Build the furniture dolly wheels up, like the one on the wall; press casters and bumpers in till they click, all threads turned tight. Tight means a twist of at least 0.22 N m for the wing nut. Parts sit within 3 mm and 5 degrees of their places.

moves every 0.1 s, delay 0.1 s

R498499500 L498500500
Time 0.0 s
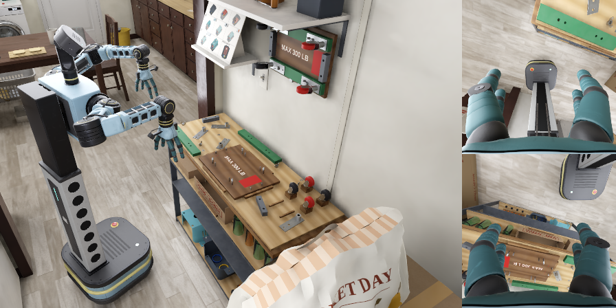C534 R433718571500600500426500568111t519434631i519566631m481566631r481434631e375664521 L385709702500600500574500432112t519566631i519434631m481434631r481566631e314666727

R499501500 L498501500
R499507500e501507500 L498507500e500507500
R499515500e501516500 L499515500e501516500
R498524500e500524500 L499524500e501524500
R498530500e500527500 L499531500e500529500
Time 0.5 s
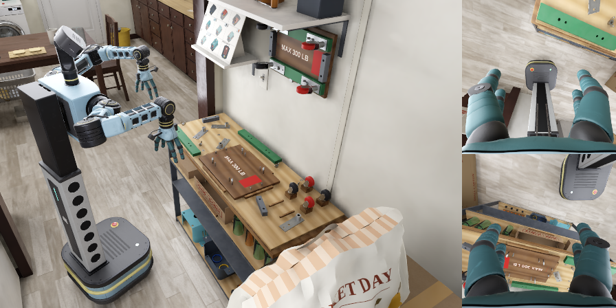C534 R433720571500600500426500568111t519434631i519566631m481566631r481434631e375665521 L385711702500600500574500432112t519566631i519434631m481434631r481566631e314667727

R499532500e500528500 L499532500e500530500
R499532500e500529500 L498532500e500531500
R498531500e500530500 L498531500e500531500
R498530500e500531500 L498531500e500531500
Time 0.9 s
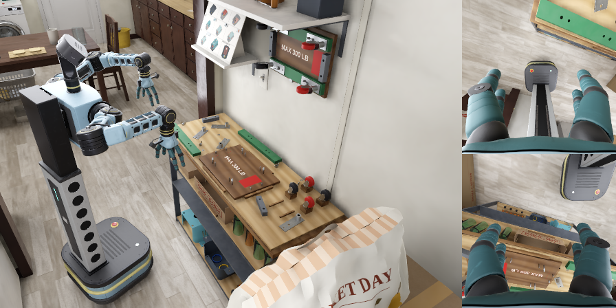C534 R433730571500600500426500568111t519434631i519566631m481566631r481434631e375674521 L385721703500600500574500432112t519566631i519434631m481434631r481566631e314677727

R498530500e500531500 L498530500e500531500
R499530500e501531500 L498530500e500531500
R499529500e501531500 L499529500e501531500
R499528500e501530500 L499528500e501530500
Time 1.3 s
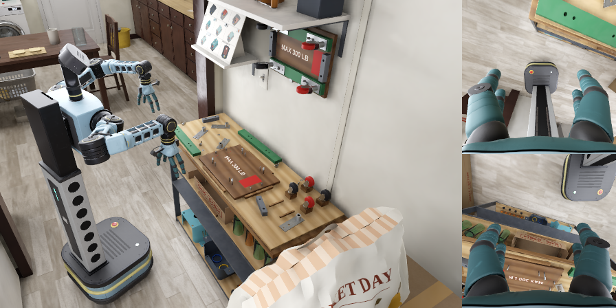C534 R433740571500600500426500568111t519434631i519566631m481566631r481434631e375684521 L385731703500600500574500432112t519566631i519434631m481434631r481566631e314687727

R498524500e500529500 L499524499e501527499
R498517500e500525500 L498518499e500522499
hold
hold
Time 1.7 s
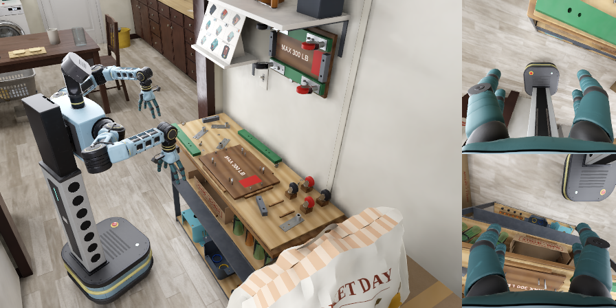C534 R433749571500600500426500568111t519434631i519566631m481566631r481434631e375694521 L385740702500600500574500432112t519566631i519434631m481434631r481566631e314696727

hold
hold
B501499499
B503494496
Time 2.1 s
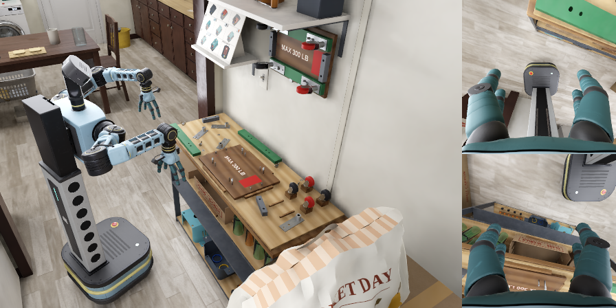C534 R433749571500600500426500568111t519434631i519566631m481566631r481434631e375695521 L385740702500600500574500432112t519566631i519434631m481434631r481566631e314697727

B508487490
R501501499 B513477483
B519468476
B523460470
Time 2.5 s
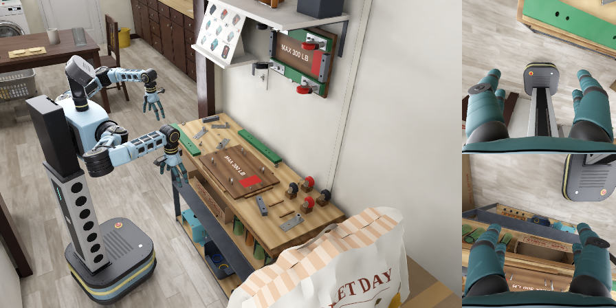C534 R438749566500600500429500570111t519434631i519566631m481566631r481434631e378695518 L394740699500600500571500430112t519566631i519434631m481434631r481566631e322697726

B527453465
B529447461
B532443457
B534440455
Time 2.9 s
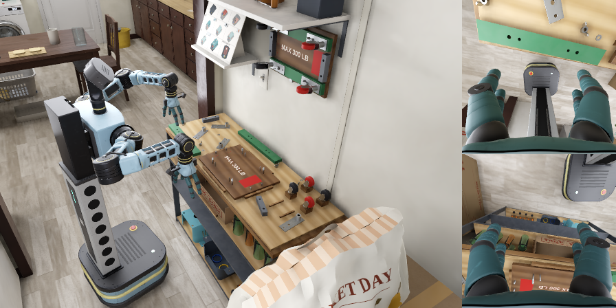C534 R455750548500600500436500577111t519434631i519566631m481566631r481434631e389695507 L425741684500600500564500423112t519566631i519434631m481434631r481566631e353697720

B535437453
B535436453
B534437453
B533439455
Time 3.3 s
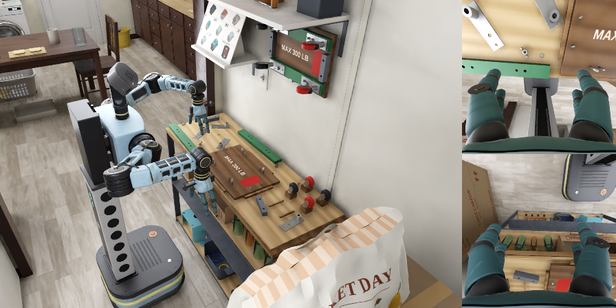C534 R474750522500600500447500585111t519434631i519566631m481566631r481434631e403695491 L462741661500600500553500415112t519566631i519434631m481434631r481566631e395697706

L498499501 B532443457
B530448461
B526454465
B522461471
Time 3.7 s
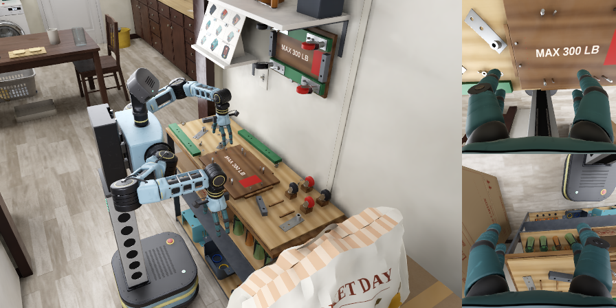C534 R487750496500600500458500591111t519434631i519566631m481566631r481434631e413695474 L492741636500600500542500409112t519566631i519434631m481434631r481566631e432697689

B518469477
B513478483
B508486489
hold
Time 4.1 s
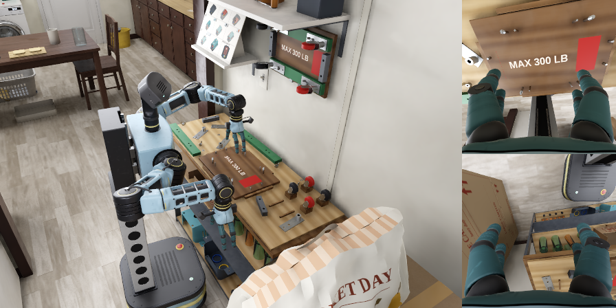C534 R492750483500600500464500593111t519434631i519566631m481566631r481434631e417695464 L507741622500600500537501407112t519566631i519434631m481434631r481566631e452697677

hold
hold
hold
hold
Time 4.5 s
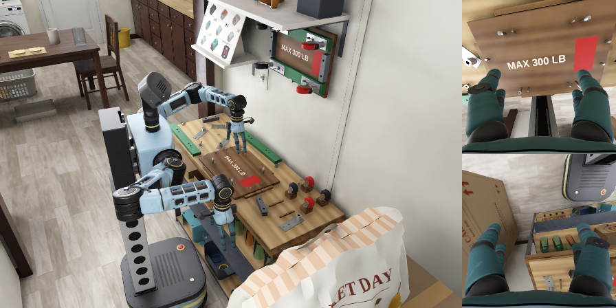C534 R492749483500600500464500593111t519434631i519566631m481566631r481434631e418695463 L507740622500600500536500407112t519566631i519434631m481434631r481566631e454697675

hold
hold
hold
L486502513500493500500t500498500i500502500m500502500r500497500
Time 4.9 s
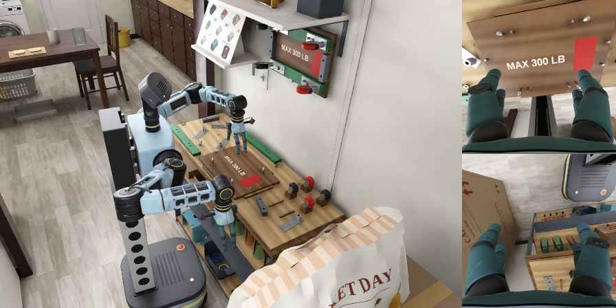C534 R492750482500600500464500593111t519434631i519566631m481566631r481434631e418695463 L507741621500600500536500407112t519566631i519434631m481434631r481566631e454697675

L473506525500485500500t500488500i500512500m500512500r500488500
L457510542500475500500t500488500i500512500m500512500r500488500
L445512554500467500500t500489500i500511500m500511500r500489500
L437513561500463500500t500489500i500511500m500511500r500489500
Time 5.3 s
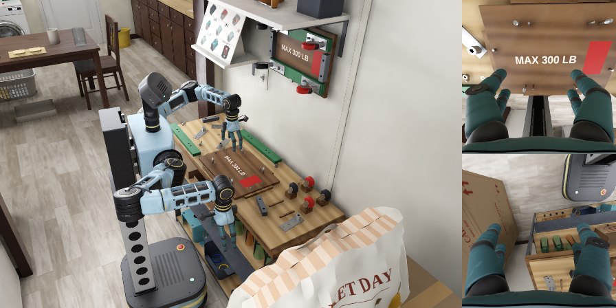C534 R492750482500600500464500593111t519434631i519566631m481566631r481434631e418695463 L499743629500600500552500414095t519555631i519444631m481444631r481556631e448698682

L434514563500461501500t500489500i500511500m500511500r500489500
L433515563500461501500t500489500i500511500m500511500r500489500
L433515564500460501500t500490500i500511500m500511500r500489500
L433515564500460501500t500495500
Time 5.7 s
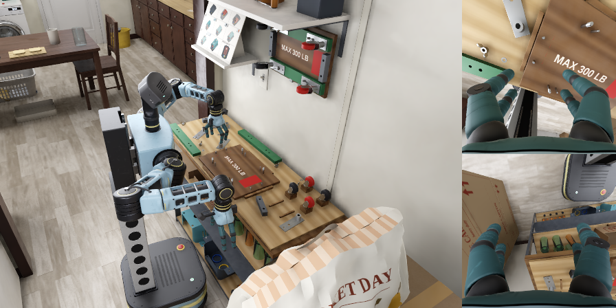C534 R492750482500600500464500593111t519434631i519566631m481566631r481434631e418695463 L479747650501600500582499443070t519542631i519456631m481456631r481544631e425702698

L433515564500460501500t500478496i500533493m500533493r500467493
L433515563500461502500t500494499i500508499m500508499r500492499
L433515563500461502500t500503500i500497500m500497500r500503500
L433515563500461502500r500514502
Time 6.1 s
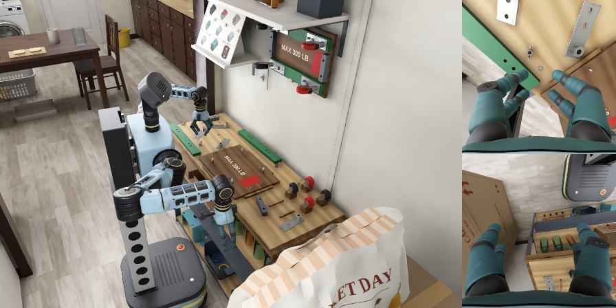C534 R492750482500600500464500593111t519434631i519566631m481566631r481434631e418695463 L459752671501600499599498484037t519528630i519475630m481475630r481525630e393708703

Re500500500 L434515563501461501500t500506501e416517466
L436514561501462501500e427516461
L441513556501465501500e442515462
L452511545500471501500
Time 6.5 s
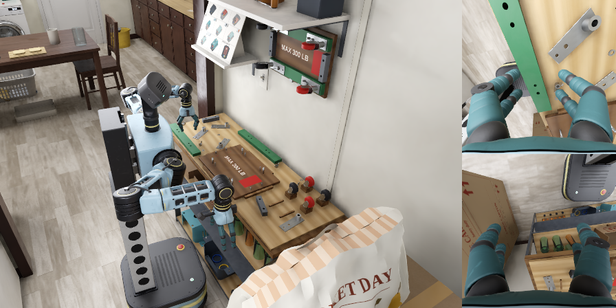C534 R492750482500600500464500593111t519434631i519566631m481566631r481434631e418695463 L438757691501600499596499526057t519537631i519464631m481464631r481537631e365713694

L464508533501479502500
L478505520501487501500
hold
hold
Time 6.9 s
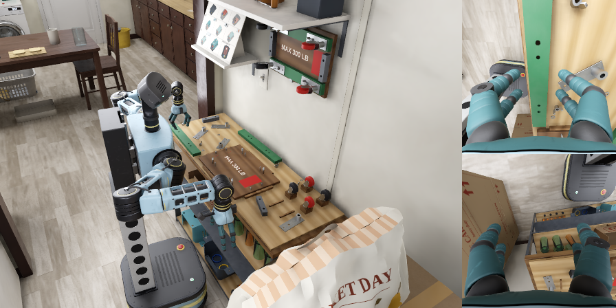C534 R492749482500600500464500593111t519434631i519566631m481566631r481434631e418696463 L427759701501600500588499548057t519537631i519464631m481464631r481537631e354716685

hold
L500500500500500501500
hold
hold
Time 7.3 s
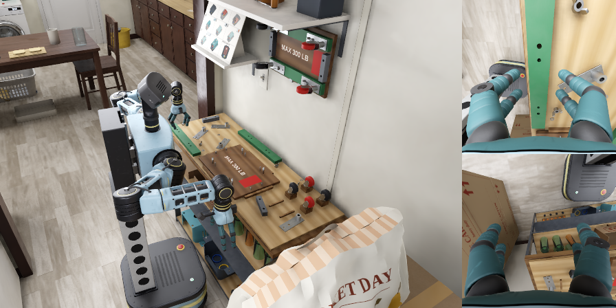C534 R492750482500600500464500593111t519434631i519566631m481566631r481434631e418695463 L427759702500600500587500549057t519537631i519464631m481464631r481537631e353716685

hold
L501515499
L501529498500501500500
L501540498
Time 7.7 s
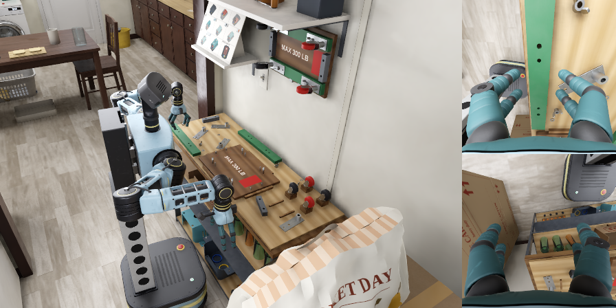C534 R492750482500600500464500593111t519434631i519566631m481566631r481434631e418695463 L427761702500600500587500549057t519537631i519464631m481464631r481537631e353716685

L500539499e498501498
L500531499
L500522500t500494500i500506500m500506500r500494500
L500512500t500495499i500507499m500507499r500493499
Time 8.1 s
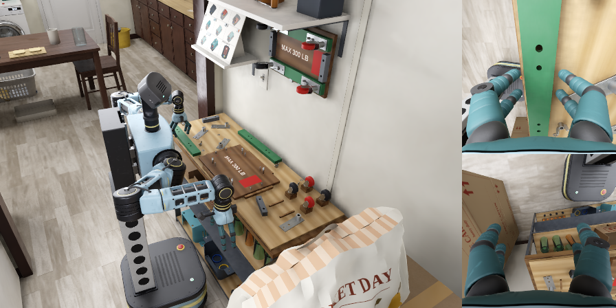C534 R492750482500600500464500593111t519434631i519566631m481566631r481434631e418696463 L427773701500600500588500548057t519537631i519464631m481464631r481537631e353715685

Lt500479495i500531491m500531491r500469491
Lt500495500i500505500m500505500r500495500
Lt500493499i500511498m500511498r500488498
Lt500475492i500538484m500538484r500461484
Lt500459479i500556461m500556461r500444461
Lt500456475i500558453m500558453r500441453
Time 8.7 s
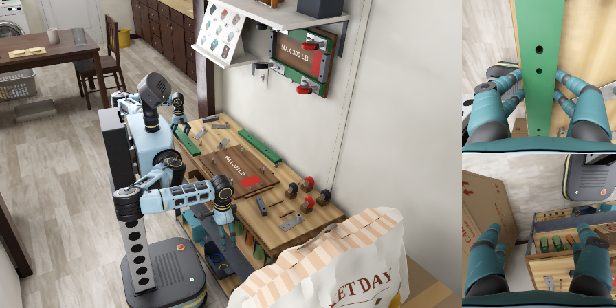C534 R492750482500600500464500593111t519434631i519566631m481566631r481434631e418696463 L427775701500600500588500548042t519529630i519471631m481471631r481530631e353715685

L500499500t500459478i500557457m500556457r500443457
L500492499t500461480i500555460m500555460r500445460
L501483498t500463481i500554462m500554462r500447462
L506473493t500464482i500553464m500553464r500447464
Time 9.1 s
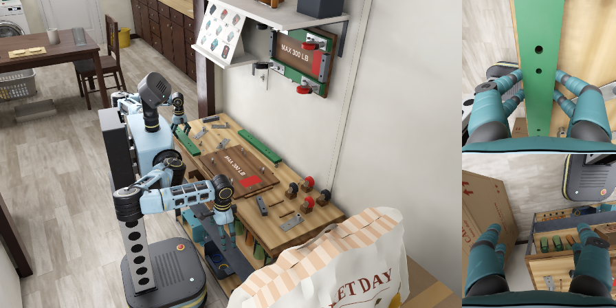C534 R492750482500600500464500593111t519434631i519566631m481566631r481434631e418696463 L427775701500600500588500548040t519528630i519471631m481472631r481528631e353715685

L512467485t500464483i500553465m500552465r500448466
L525465470
L537467455t500465484i500552466m500552466r500449467
L546473444i500552467
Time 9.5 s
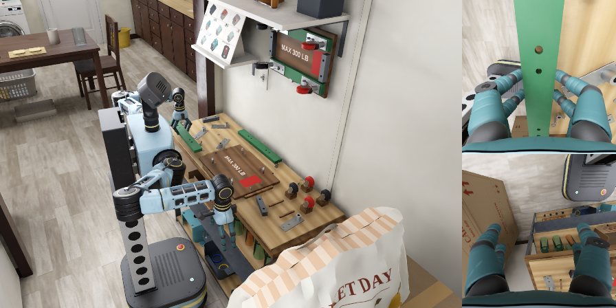C534 R492749482500600500464500593111t519434631i519566631m481566631r481434631e418696463 L430766697500600500588500548040t519528630i519471631m481472631r481528631e355715687

L550479437499499500500
L550485434m500552467r500449468
L549488431
L548491430e586485522
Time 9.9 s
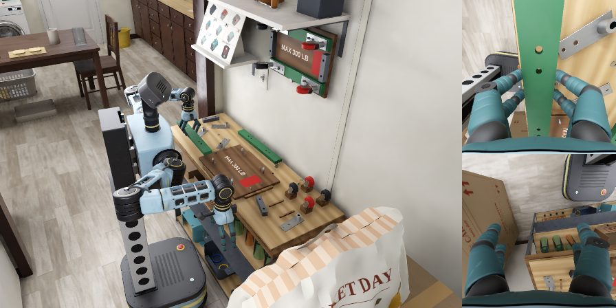C534 R492750482500600500464500593111t519434631i519566631m481566631r481434631e418696463 L445758679500600501587500549040t519528630i519471631m481472631r481528631e372712698

L547494429e592482513
L546496428
L545497427
L544498426
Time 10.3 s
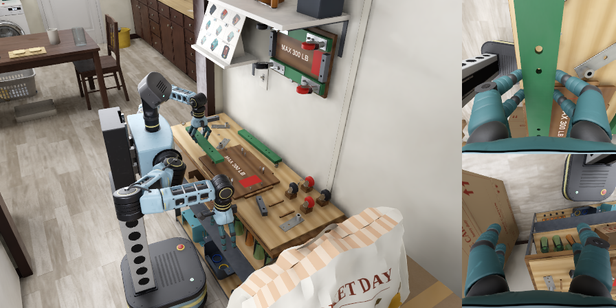C534 R492750482500600500464500593111t519434631i519566631m481566631r481434631e418695463 L461756656499600501587500549040t519528630i519471631m481472631r481528631e402707703

L542500425
L541503425499499499500
L539505427e576492455
L531507440
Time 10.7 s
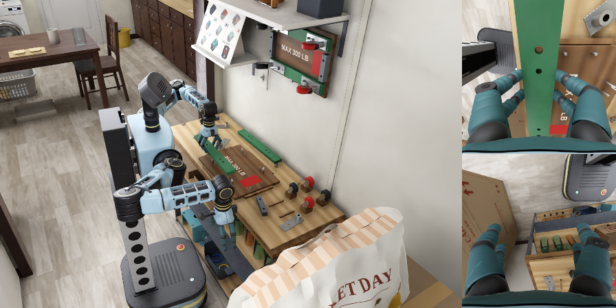C534 R492750482500600500464500593111t519434631i519566631m481566631r481434631e418696463 L474755633499600501587500549040t519528630i519471631m481472631r481528631e432703695

L522508456t500466485m500551467
L512507475
L505505488
hold
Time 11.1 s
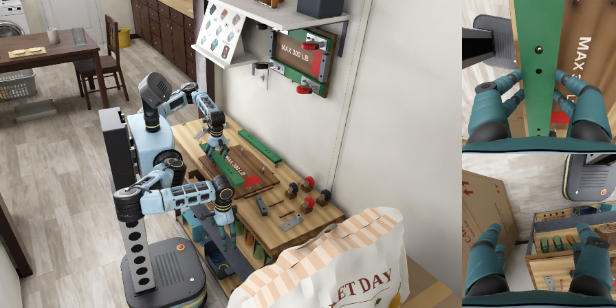C534 R492750482500600500464500593111t519434631i519566631m481566631r481434631e418695463 L483758616499600501587500550040t519528630i519471631m481472631r481528631e448702683

L500501499
hold
hold
hold
hold
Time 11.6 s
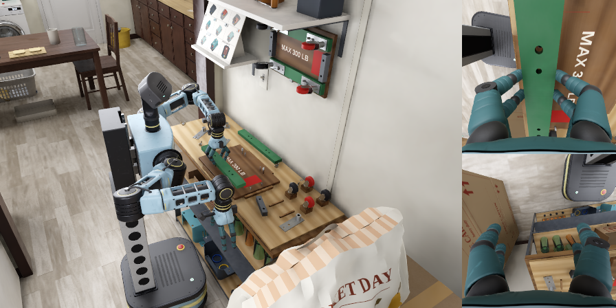C534 R492750482500600500464500593111t519434631i519566631m481566631r481434631e418695463 L484759615500600500587500550040t519528630i519471631m481472631r481528631e448702683

hold
hold
L498499501
hold
hold
L498499501
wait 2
L499500501499500500500
L499502501498500500500
L499504502498500501500
L499505503497501501500
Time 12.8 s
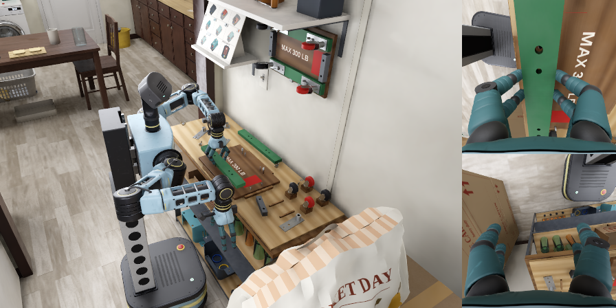C534 R492750482500600500464500593111t519434631i519566631m481566631r481434631e418695463 L483759615500600500587500550040t519528630i519471631m481472631r481528631e448702683

L500505503
L499505502
L499506500
L499506500
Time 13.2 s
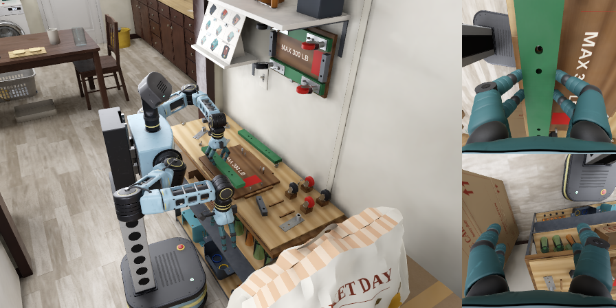C534 R492750482500600500464500593111t519434631i519566631m481566631r481434631e418695463 L484761616498600497587503549040t519528630i519471631m481472631r481528631e447704684

L499506500
L499506500
L499507500
L499507500
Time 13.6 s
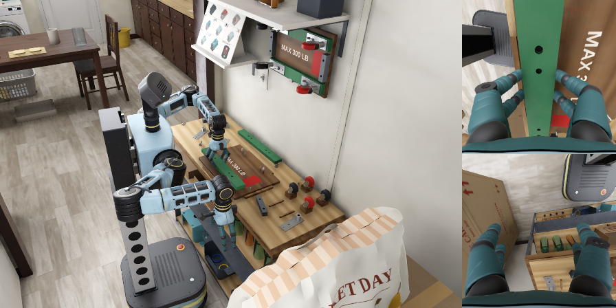C534 R492750482500600500464500593111t519434631i519566631m481566631r481434631e418695463 L484763616498600497587503549040t519528630i519471631m481472631r481528631e447705684

L499507501
L498506501
L498506501
L498506500
